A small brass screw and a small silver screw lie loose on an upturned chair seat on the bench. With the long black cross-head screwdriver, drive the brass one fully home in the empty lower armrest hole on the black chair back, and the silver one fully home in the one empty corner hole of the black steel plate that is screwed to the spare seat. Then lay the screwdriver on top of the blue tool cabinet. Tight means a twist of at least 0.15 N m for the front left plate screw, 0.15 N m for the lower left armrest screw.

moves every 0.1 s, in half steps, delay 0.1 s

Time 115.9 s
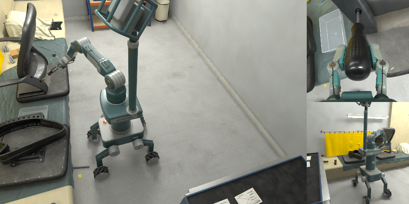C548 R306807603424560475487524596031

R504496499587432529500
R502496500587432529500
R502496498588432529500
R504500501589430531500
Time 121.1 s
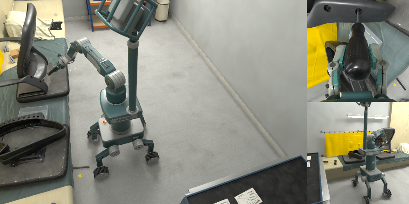C548 R305807603424560475533569564031

R504496497587432529500
R502496498587432529500
R504498499587432531500
R506498497589432531500
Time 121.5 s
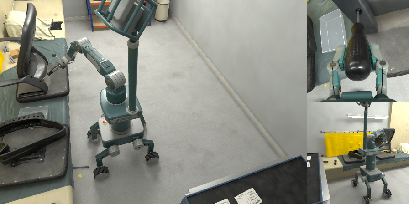C548 R306807603424560475487524596031

R504496499587432529500
R501496496588432529500
R502498498588432529500
R502498500587432529500
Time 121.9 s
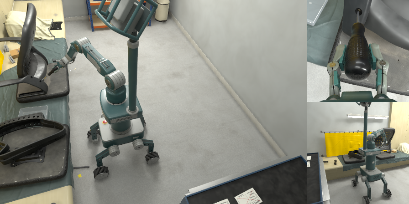C548 R306807602424560475444458571031

R504498501589430531500
R504496501587432529500
R502496502587432529500
R500494500588432529500
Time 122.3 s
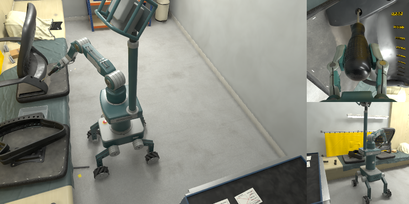C548 R306807603424560475439421497031

R500496500587432529500
R502496500587432529500
R502496502587432529500
R502494500589432531500
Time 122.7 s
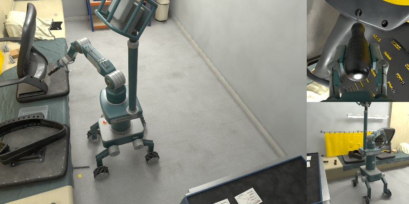C548 R306808603424560475476438425031

R502496500589432531500
R502496500580438528500
R502496502551460518500
R502494498519486506500
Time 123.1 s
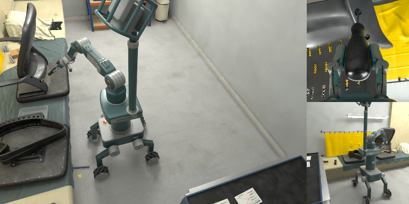C548 R306808603424559475526493404031

hold
R500494498
hold
R496500497
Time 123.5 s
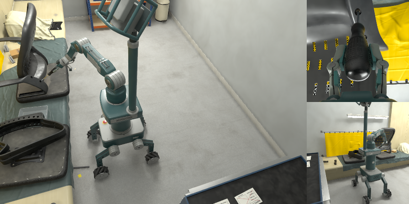C548 R306807603424560475529497404031

R489504495
hold
R498500498
R500502498500500502500
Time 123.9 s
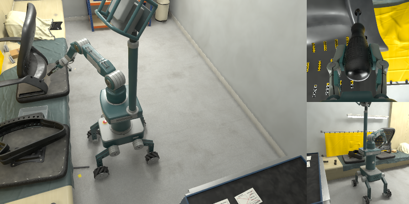C548 R305808603424560475529497404031

hold
R498500498
R496496497500502498500
R496496497496506497500
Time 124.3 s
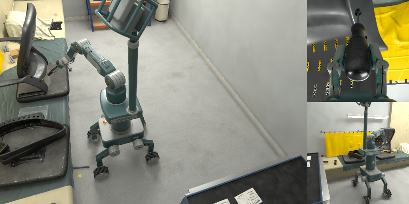C548 R305808603424560475529496404031

R497500496487512496500
R498502500471522492500
R499502496458534487500
R499502496452540484500
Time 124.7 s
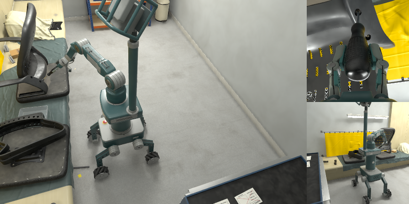C548 R305808603424559474517480404031

R497498496451540482500
R497500496449540482500
R499502496450540484500
R499502496450540484500
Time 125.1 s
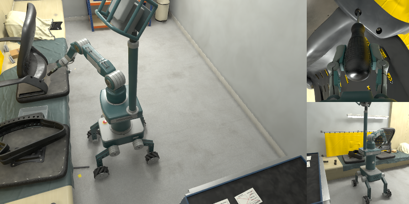C548 R305808603424559475486446417031

R497500496449540482500
R497500496449540482500
R497500496449540482500
R499500496449540482500
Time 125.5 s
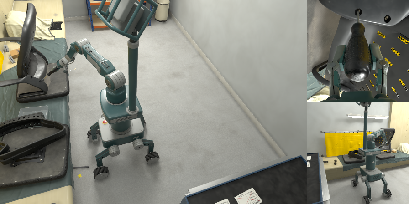C548 R305809603424559474455423455031

R497498492451540482500
R497500494449540482500
R497500494449540482500
R499502494450540484500
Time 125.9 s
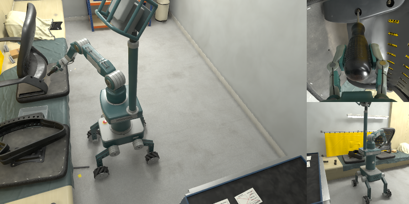C548 R305808603424560475440420494031

R499500494450540484500
R497498496449538482500
R497498496449538482500
R499500494450540484500
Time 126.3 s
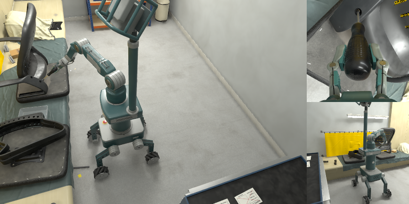C548 R305808603424560475436435540031

R499502496448540485500
R497498496447540483500
R497496494449540482500
R497496494449540482500
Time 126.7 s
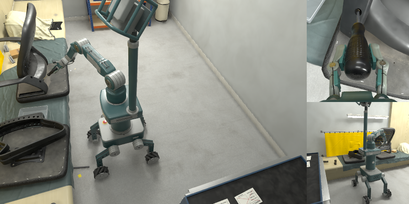C548 R305808602424560476450469581031

R497498496450538484500
R498500498448538485500
R497498496450538484500
R499498494450540484500
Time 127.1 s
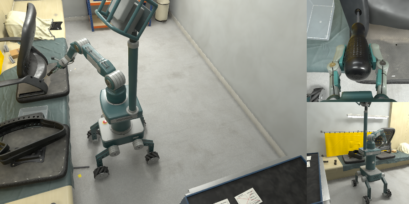C548 R304808602424560475474507596031

R497496494449540482500
R496498501447538483500
R498500500448538485500
R500500498448540485500
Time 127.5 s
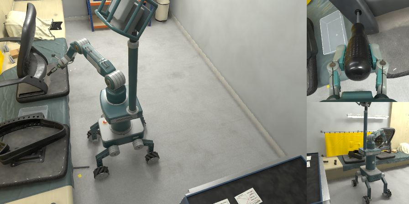C548 R304808603424559475504543590031

R502496500502498502500
hold
hold
hold
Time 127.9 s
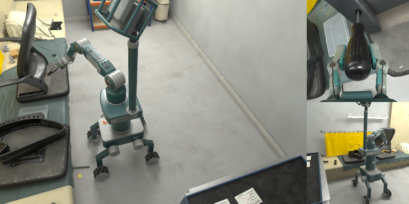C548 R304808603424559475503542591031

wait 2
R502496498504498501500
R503492496510494503500
R506492501508492503500
R509490505
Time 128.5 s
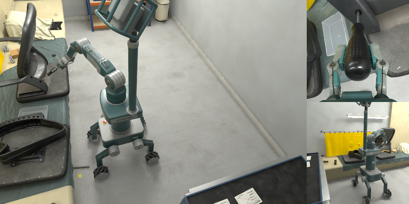C548 R305808602424560475500538592031

R511490505
R508490501
hold
hold
